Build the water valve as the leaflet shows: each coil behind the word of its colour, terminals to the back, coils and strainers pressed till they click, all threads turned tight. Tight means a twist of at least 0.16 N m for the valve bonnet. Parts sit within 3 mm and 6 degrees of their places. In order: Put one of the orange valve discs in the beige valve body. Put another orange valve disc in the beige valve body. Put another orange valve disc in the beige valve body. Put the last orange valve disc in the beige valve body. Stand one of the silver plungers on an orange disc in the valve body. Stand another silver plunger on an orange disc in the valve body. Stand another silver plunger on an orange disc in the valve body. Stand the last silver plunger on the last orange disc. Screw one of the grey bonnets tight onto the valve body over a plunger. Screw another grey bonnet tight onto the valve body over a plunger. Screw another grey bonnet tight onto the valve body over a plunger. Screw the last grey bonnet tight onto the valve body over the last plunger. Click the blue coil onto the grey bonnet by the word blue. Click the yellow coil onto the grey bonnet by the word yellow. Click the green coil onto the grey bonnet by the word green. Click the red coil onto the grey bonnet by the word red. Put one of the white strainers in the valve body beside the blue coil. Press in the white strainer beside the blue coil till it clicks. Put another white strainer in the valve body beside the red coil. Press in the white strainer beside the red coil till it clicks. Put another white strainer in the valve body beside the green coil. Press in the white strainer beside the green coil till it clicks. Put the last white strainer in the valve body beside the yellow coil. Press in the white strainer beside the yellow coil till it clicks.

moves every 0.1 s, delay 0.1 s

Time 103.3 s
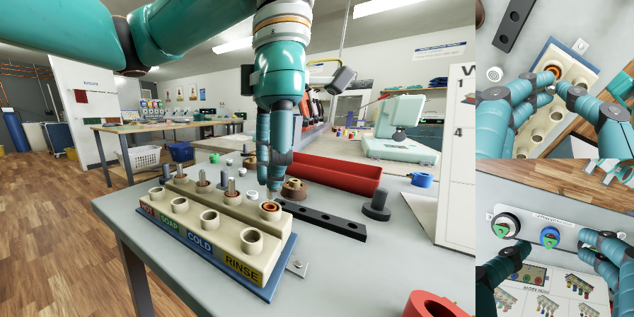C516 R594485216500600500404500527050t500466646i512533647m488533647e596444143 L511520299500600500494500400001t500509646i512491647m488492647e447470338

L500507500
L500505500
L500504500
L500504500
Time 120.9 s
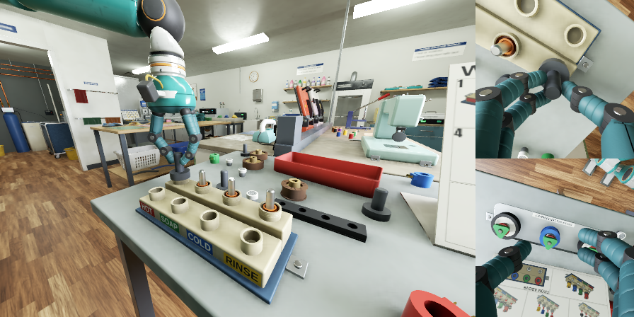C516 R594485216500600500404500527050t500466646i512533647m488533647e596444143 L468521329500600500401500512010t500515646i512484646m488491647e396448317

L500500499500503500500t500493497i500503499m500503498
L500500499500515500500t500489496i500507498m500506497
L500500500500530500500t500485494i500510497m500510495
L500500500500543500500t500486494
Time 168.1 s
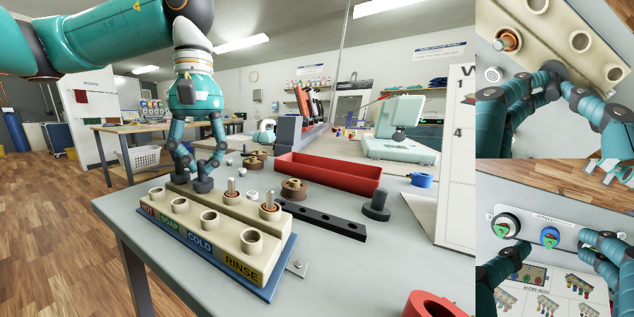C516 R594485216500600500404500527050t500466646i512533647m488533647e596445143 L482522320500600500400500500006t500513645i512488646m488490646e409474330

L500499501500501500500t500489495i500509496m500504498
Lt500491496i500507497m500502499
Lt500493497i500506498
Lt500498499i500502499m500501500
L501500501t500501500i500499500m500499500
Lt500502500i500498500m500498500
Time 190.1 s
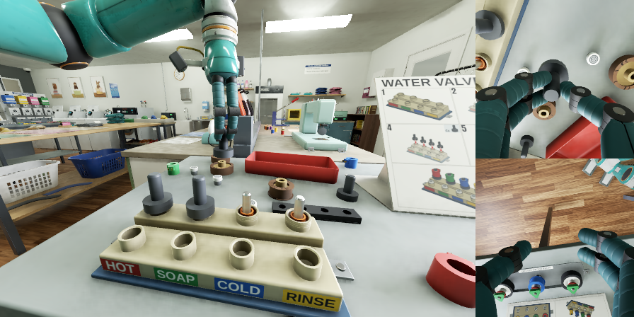C516 R594485216500600500404500527050t500466646i512533647m488533647e596445143 L493508326500600501472499596007t500513645i512489646m488487646e421468334

L519500450499493499500e534496506
L515499460499493499500e530493504
L511501470498494500500t500493497i500505498e523493502
L507500481499495500500i500504498
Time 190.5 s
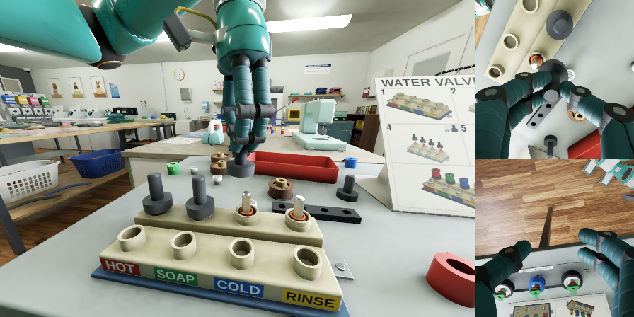C516 R594485216500600500404500527050t500466646i512533647m488533647e596445143 L501508304500600501462499592007t500513645i512489646m488487646e435466337

L503499490499497500500t500495498i500503499m500507498
hold
hold
hold
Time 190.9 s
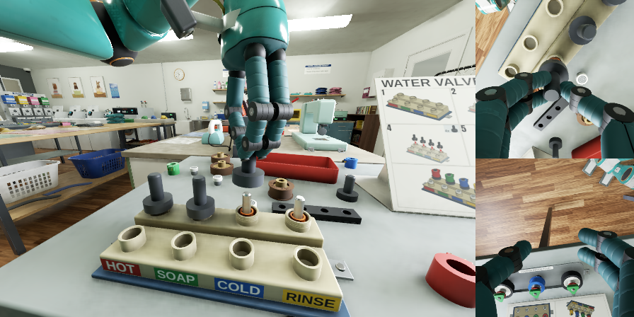C516 R594486216500600500404500527050t500466646i512533647m488533647e596445143 L502509298500600500457500590008t500513645i512488646m488487647e440466337

hold
L500505501
L500509502
L499509502
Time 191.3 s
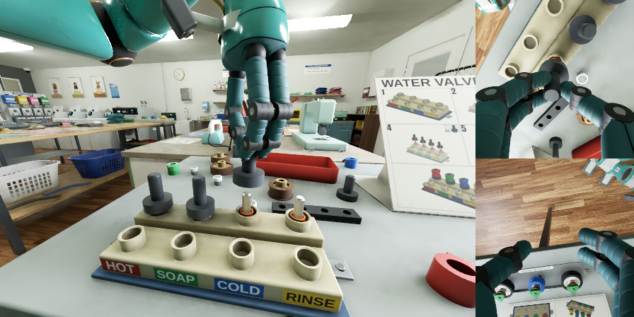C516 R594486216500600500404500527050t500466646i512533647m488533647e596445143 L502509299500600500457500590008t500513645i512488646m488487647e440466337

L499508501
L500507500
L500506500
L500506500
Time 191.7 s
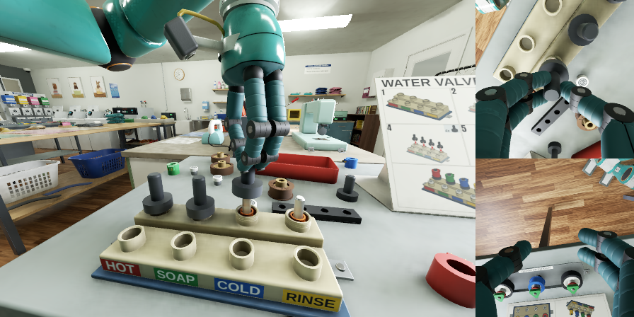C516 R594486216500600500404500527050t500466646i512533647m488533647e596445143 L502513299500600500457500590008t500513645i512488646m488487647e439468337

L500505500500499500500
L500506500500495500500
L499507500500491500500
L499508499500489500500
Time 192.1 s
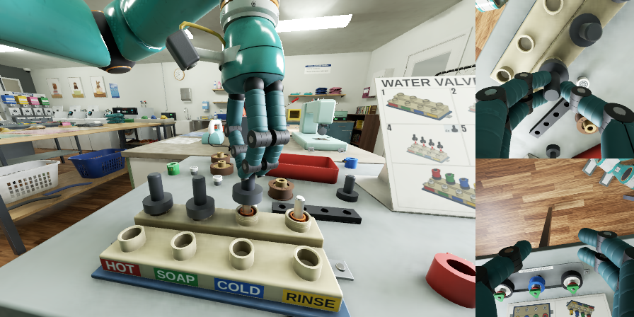C516 R594486216500600500404500527050t500466646i512533647m488533647e596445143 L502516299500600500455500589008t500513645i512488646m488487647e439469337

L499508500500489500500
L500508500500489500500
L500507500500489500500
L500505500500493500500
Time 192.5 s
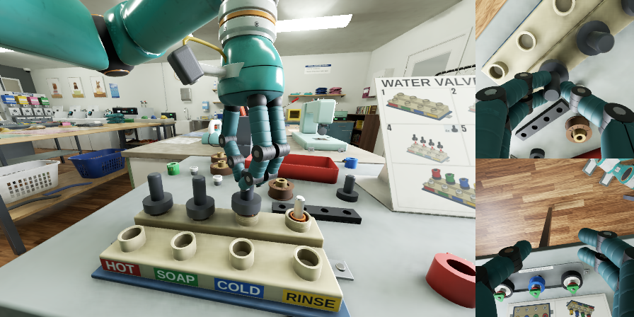C516 R594486216500600500404500527050t500466646i512533647m488533647e596445143 L502519299500600500441500580008t500513645i512488646m488487647e438470337

L499504500
hold
L500502501t500493497i500505498m500508496
Lm500509496
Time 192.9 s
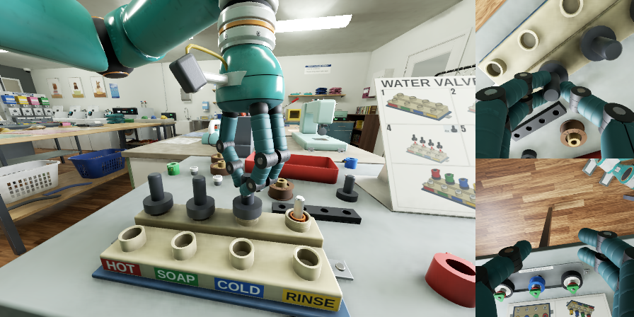C516 R594486216500600500404500527050t500466646i512533647m488533647e596445143 L502520299500600500436500576008t500513645i512488646m488487647e438471337

Lt500492497i500506498
L500501501500503500500t500491496i500507498m500510496
L500501501500515500500t500489495i500508497m500512496
L500501502500530500500t500488495
L500501502501543500500i500509497
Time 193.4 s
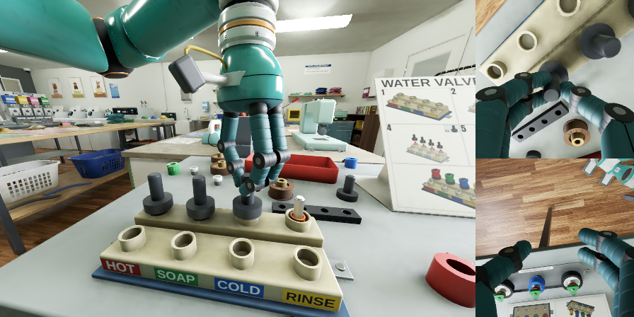C516 R594486216500600500404500527050t500466646i512533647m488533647e596445143 L502520299500600500443501582007t500512645i512488646m488488646e438471337

L500501501501551500500
L500501501501555500500
L500501501500556500500
L500501501500556500500
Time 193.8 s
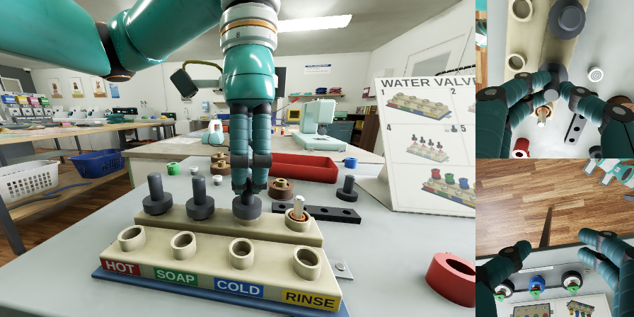C516 R594486216500600500404500527050t500466646i512533647m488533647e596445143 L502520299500600500509500600006t500512645i512488646m488488646e438473337

L500501501500556499500e501501500
L500501501501556499500
L500501501501555499500
L499501501501555500500
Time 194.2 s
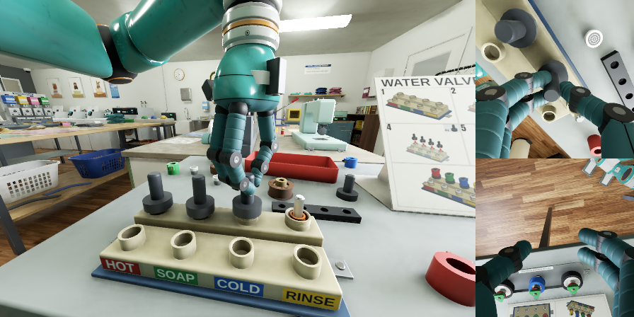C516 R594485216500600500404500527050t500466646i512533647m488533647e596445143 L503520299500600500579500561006t500512645i512488646m488488646e439474338

L499501501501556500500
L499501501501555500500
L499501501501555500500
L499501501500555499500
